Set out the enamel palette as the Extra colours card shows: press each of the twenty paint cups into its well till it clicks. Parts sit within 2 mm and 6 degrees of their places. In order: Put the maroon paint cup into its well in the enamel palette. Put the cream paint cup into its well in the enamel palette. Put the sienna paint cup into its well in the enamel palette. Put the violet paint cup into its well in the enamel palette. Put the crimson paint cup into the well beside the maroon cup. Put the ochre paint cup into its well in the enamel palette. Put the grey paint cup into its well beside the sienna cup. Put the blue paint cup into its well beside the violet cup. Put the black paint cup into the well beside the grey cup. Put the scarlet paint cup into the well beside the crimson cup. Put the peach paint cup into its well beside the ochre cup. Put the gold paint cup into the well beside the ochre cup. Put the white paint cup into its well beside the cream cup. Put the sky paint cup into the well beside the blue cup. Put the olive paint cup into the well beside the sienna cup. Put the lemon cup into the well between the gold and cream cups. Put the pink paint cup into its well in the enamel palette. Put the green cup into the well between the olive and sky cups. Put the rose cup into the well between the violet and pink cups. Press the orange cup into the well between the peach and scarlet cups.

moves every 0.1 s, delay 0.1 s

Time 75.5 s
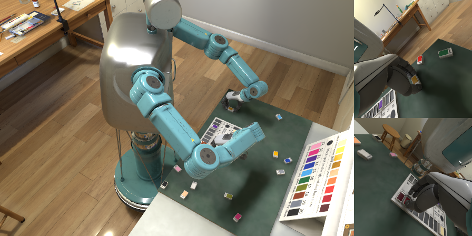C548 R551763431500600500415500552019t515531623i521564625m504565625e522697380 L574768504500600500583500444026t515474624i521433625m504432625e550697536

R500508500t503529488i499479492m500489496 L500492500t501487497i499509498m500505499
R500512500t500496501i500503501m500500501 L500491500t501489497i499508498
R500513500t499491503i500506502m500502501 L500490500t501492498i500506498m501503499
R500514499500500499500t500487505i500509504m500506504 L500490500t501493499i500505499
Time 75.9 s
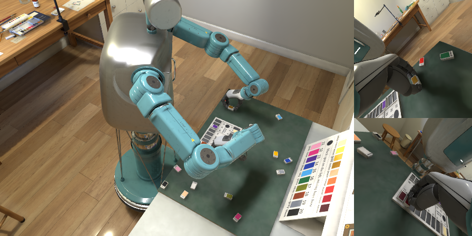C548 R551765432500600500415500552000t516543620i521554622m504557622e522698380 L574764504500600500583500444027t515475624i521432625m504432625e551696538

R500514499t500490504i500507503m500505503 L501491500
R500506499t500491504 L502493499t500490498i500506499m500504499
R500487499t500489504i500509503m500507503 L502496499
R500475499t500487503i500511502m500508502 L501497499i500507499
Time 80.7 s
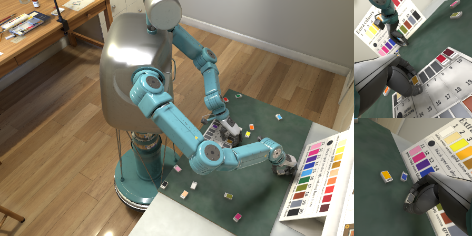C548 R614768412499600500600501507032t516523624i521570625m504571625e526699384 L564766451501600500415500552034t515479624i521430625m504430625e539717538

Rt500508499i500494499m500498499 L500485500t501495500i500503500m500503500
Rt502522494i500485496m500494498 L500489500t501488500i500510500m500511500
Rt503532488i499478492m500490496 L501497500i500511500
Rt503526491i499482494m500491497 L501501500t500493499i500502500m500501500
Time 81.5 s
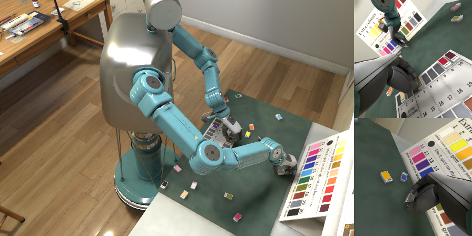C548 R614767412499600500600501507027t516526624i521567625m504568625e526698384 L564763451500600500415500552009t515463622i521440624m504438625e540716538

R500491500t500507498i500493498m500497499 L500511500t501495499i500504499m500502499
R500490500t500505499i500495499m500498499e501492497 L500513500t502485494i499510496m500506497
R500491500t500504499i500496499 L499515501t500507502i500496501m500498502
R501491499m500499500 L500515502t500509503m500497503
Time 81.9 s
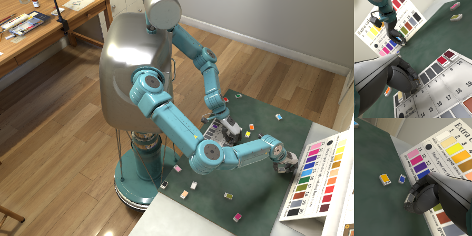C548 R614764412499600500600501507028t515524624i521567625m504568625e526696383 L564764451501600500415501553004t515461622i521444623m504441623e539717538

R501494499t501508499i500495499m500498500 L501509502t500518504i501488503m500490504
R502495499t501510498 L501492502t500521504i501487503m500486504e507492501
R501497500t501511498i500494499m500497499 L500476502t500524504i501486503m500484504e516479501
R501497500t501509498 L500477500t500512501i500494500m500493501e513481500
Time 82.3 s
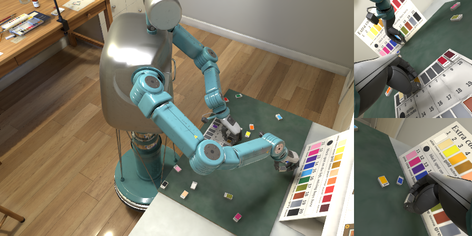C548 R614761412499600500600501507028t515525624i521567625m504568625e526695382 L564762451500600500415500552024t515473625i521435626m504434626e540716538

Rt501507499i499494499 L499490500t500498500i500500499m500501500
R500500500t501506499i499495499m500498499 L500498500t500493499i500503499m500504499
Rt500504499i500496499 Lt500493499i500502500m500504499
Rt500504499i500497499m500499500
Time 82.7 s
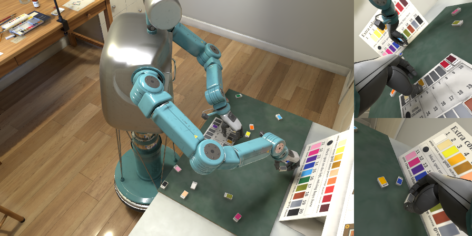C548 R615760412499600500600501507028t516524624i521567626m504568625e526694382 L564758451501600500415500552028t515476625i521433625m504432626e543711538

Rt500503499i500498499
R499500501t500505499i500497499 L501500502500499500500t500504500i500496500m500496500
R495498505500499499500t501508499i500495499 L504497508500496500500t500509500i500490500m500490500
R490495512500498499500t501512498i500493499m500497499 L509494517500491501500
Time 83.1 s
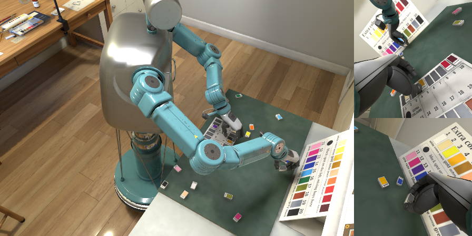C548 R614760413499600500600501507029t515524624i521567625m504568625e526694382 L564757452500600500414500551028t515475624i521432625m504432625e543711538

R481493522500497499500t501513497i500491498m500496498 L518492532500483501500
R473493531500495500500 L525493546500476500500
R469494537500494500500t501509498i499493498m501497499 L528495554501472499500e503501528
R468496538500494501500t500507499i499495499 L529497556501471500500e503499527
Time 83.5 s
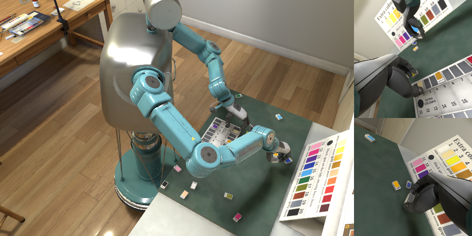C548 R606757423501600500599499512027t516525624i521567626m504568625e523694379 L572754466500600500404500526043t515482624i521424625m504424626e544712545

R467499538500494501500t500506499m500498500 L530499556500470500500e501500526
R468501538500494501500 L530501556500470500500
R468503537500494500500t501506499i500496499 L529504554501471500500
R471504534500495500500t501505499 L526507550501474500500
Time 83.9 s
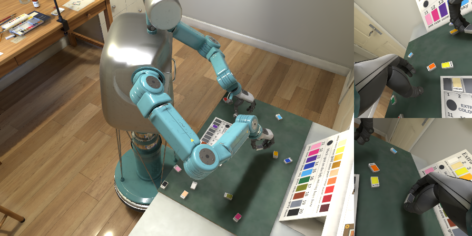C548 R594757437500600500598500520028t515524624i521567626m504568625e521696379 L584754487500600499401500489044t515482624i521424625m504423626e545712556

R478505525500496501500t500504499i500497499m500499499 L519508537501481500500
R487504515t500503500m500499500 L512506523501488500500
R494503507500499500500i500498500 L506504510
Rt500507499i500496499m500498500
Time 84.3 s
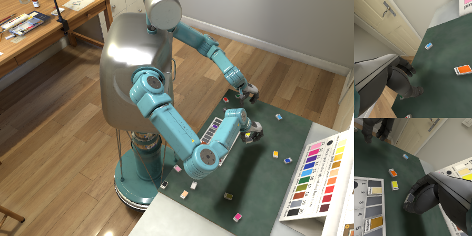C548 R584758448500600500597500525029t515523625i521567625m504568625e521700381 L593757503499600500408500460044t515482624i521424625m504423626e543714562

Rt501509498i500495499 L500500499500500499500
Rt500506499i500496499
Rt500504499i500497499m500499499
Rt500503499 B500501497
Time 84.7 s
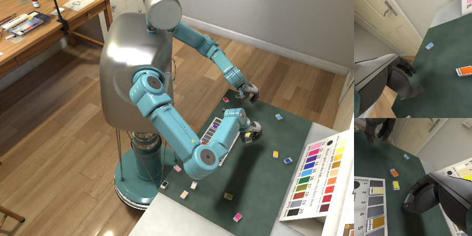C548 R584759449500600500597500526028t516524625i521567626m504568626e521700381 L593757503500600500409500459044t515482624i521424625m504423626e543714562

Ri500498500 B501503490
B501506481
Rt501508499i500495499m500498500 B502510471
Rt501512498i500492498m500496499 B502513462
